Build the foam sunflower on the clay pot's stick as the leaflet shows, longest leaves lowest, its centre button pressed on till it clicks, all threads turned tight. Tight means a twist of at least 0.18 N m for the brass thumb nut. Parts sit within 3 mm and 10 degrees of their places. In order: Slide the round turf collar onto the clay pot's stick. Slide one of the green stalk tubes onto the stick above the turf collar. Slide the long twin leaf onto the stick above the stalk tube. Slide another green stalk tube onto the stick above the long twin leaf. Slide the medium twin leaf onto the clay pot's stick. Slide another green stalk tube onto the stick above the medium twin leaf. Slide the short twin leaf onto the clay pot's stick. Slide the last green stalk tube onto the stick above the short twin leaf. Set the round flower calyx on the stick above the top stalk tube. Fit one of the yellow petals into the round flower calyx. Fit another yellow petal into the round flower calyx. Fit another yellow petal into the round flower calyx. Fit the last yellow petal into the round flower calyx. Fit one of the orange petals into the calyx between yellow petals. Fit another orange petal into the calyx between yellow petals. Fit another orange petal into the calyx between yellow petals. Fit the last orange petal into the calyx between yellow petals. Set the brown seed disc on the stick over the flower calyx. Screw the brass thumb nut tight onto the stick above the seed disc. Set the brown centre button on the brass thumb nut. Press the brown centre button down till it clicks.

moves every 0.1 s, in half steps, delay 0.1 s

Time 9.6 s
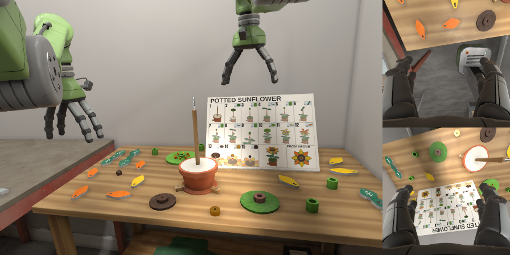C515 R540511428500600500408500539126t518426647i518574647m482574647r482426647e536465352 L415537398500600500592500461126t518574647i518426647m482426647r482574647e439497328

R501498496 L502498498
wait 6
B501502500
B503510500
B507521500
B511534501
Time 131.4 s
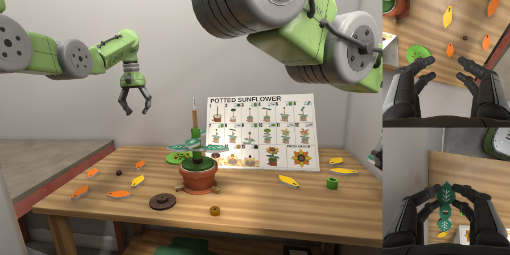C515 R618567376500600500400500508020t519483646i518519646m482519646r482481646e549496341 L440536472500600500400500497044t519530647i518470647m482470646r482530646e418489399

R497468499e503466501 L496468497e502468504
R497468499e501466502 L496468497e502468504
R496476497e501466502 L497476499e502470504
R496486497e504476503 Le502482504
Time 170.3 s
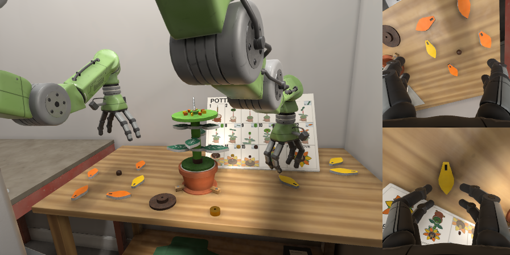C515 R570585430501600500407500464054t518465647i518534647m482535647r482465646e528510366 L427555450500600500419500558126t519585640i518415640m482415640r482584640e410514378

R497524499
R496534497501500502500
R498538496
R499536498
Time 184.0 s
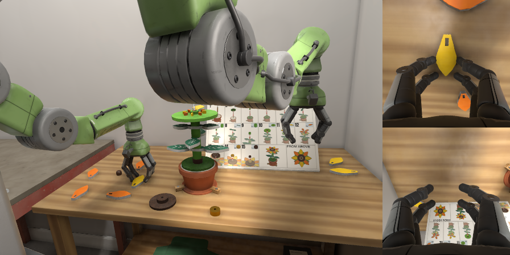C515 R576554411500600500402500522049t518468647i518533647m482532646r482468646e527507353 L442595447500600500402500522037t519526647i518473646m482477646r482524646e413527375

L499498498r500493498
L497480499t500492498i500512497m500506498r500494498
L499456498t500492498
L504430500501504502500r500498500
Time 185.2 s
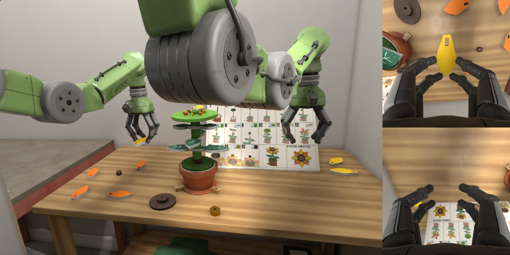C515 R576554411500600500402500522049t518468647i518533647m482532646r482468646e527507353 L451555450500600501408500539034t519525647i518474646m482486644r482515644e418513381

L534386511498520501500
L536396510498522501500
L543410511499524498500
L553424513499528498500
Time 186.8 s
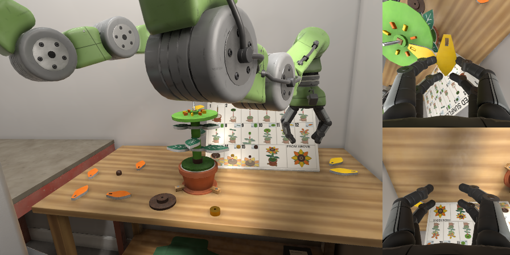C515 R576554411500600500402500522049t518468647i518533647m482532646r482468646e527508353 L502522458500600499472501596034t519525647i518474646m482486644r482515644e450479403

L573504417501548497500
L560502398501542497500
L549500393501536497500
L539500395499534498500
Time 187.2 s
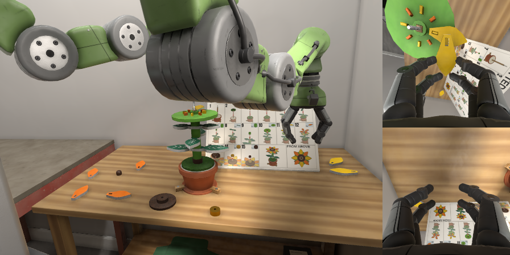C515 R576554411500600500402500522049t518468647i518533647m482532646r482468646e527508353 L517523441500600500503500600034t519525647i518474646m482486644r482515644e457480396

L532500405499530498500
L521512437498520501500
L512522465498510501500
L503520488
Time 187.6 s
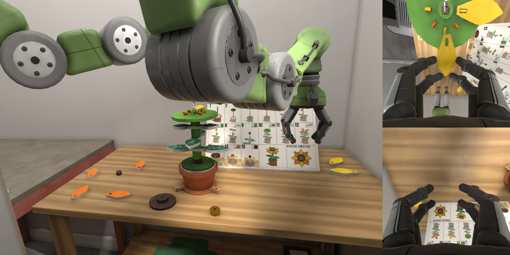C515 R576554411500600500402500522049t518468647i518533647m482532646r482468646e527507353 L523525424500600500521500598034t519525647i518474646m482486644r482515644e459483386

hold
hold
hold
hold
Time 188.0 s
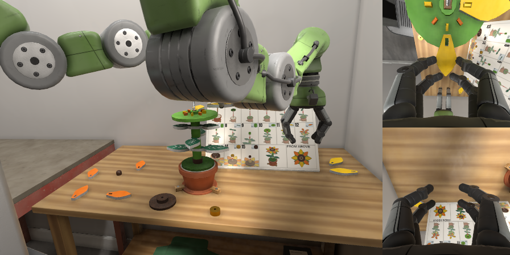C515 R576554411500600500402500522049t518468647i518533647m482532646r482468646e527507353 L523527424500600500521500598034t519525647i518474646m482486644r482515644e459485385

L496498497
L489500501
L473502504
L468506506
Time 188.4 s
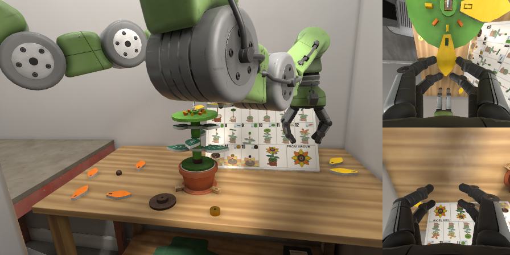C515 R576554411500600500402500522049t518468647i518533647m482532646r482468646e527508353 L522527424500600500521500598034t519525647i518474646m482486644r482515644e459485385

L473510504
L485512501
L493508499
L497506499
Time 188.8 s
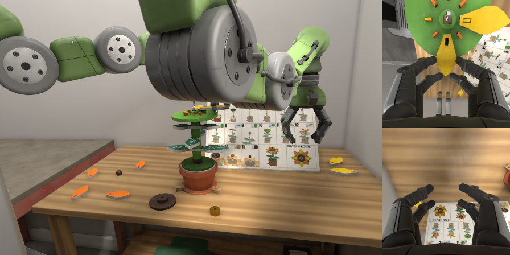C515 R576554411500600500402500522049t518468647i518533647m482532646r482468646e527508353 L518529425501600500521500598034t519525647i518474646m482486644r482515644e455488385

L497504499
L497504499
L495504498
L495504498
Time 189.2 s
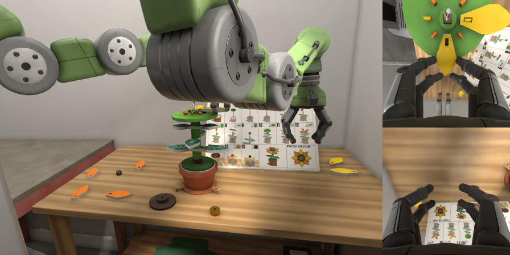C515 R576554411500600500402500522049t518468647i518533647m482532646r482468646e527508353 L518530425500600500521500598034t519525647i518474646m482486644r482515644e455489385

L495504498
L495504498
hold
hold
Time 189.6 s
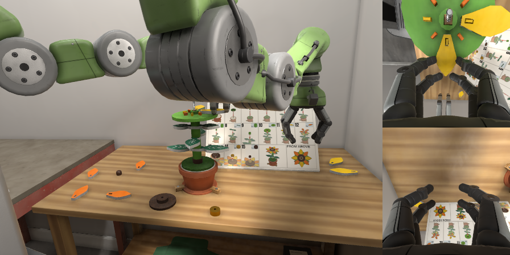C515 R576554411500600500402500522049t518468647i518533647m482532646r482468646e527508353 L518531425500600500521500598034t519525647i518474646m482486644r482515644e455490385

L497498499
hold
Lt500496499i500506499
Lt500499500i500501500
Lt500501500i500499500m500499500r500501500
Lt500502500i500498500m500498500r500502500
Lt500502500i500498500m500497500r500503500
Lt500503499i500498499m500496500r500504500
Lt500506500i500494500m500487502r500513502
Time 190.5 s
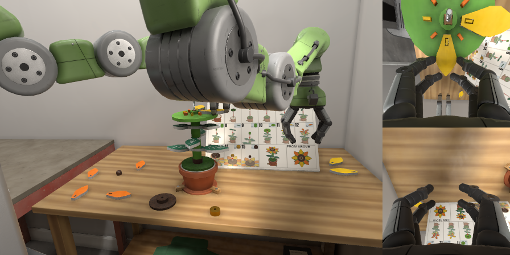C515 R576554411500600500402500522049t518468647i518533647m482532646r482468646e527508353 L518531425500600500521500598039t519527647i518472647m482484644r482516644e455490385

Lt500504500i500496500m500487502r500513502
L499490498m500488502r500511502
L505476497r500506501
Re502502504 L502456499m500496501e509458505
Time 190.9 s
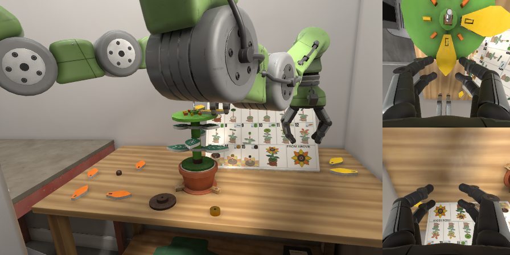C515 R576554411500600500402500522049t518468647i518533647m482532646r482468646e527508353 L518531425500600500521500598048t519532647i518468647m482472646r482529646e455489385

L492440502r500502500
L468434513
L439444529
L414456543498498501500
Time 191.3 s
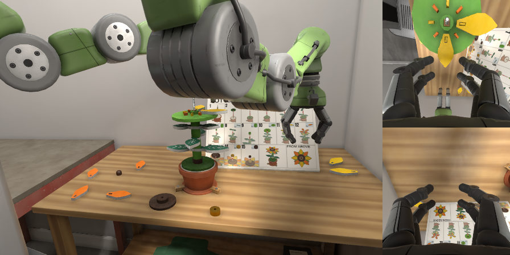C515 R576554411500600500402500522049t518468647i518533647m482532646r482468646e527508353 L517520426500600500521500598048t519532647i518468647m482468646r482532646e454481385

L400468552
L398482555499496503500
L395498554
L395510554501498502500
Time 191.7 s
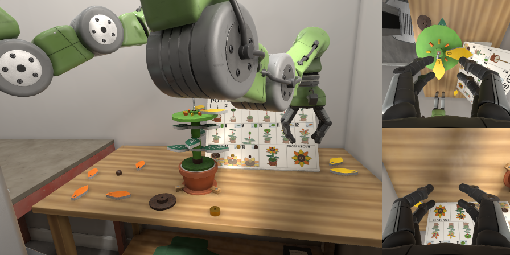C515 R576554411500600500402500522049t518468647i518533647m482532646r482468646e527508353 L498513436501600500520500598048t519532647i518468647m482468646r482532646e443477388

L395520554500498500500
L399526552500496500500
L399534552
L402542551501498502500
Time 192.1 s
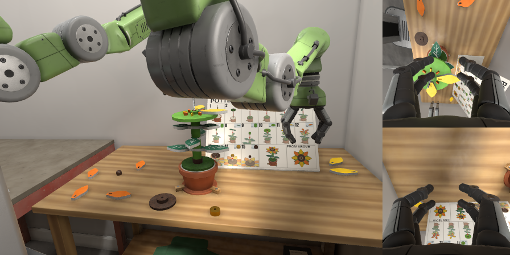C515 R576554411500600500402500522049t518468647i518533647m482532646r482468646e527508353 L478517447501600499518500598048t519532647i518468647m482468646r482532646e433481390

L406552549501498502500
L411558546501496502500e467542515
L414566543e468536511
Re502500504 L420572540e470540512
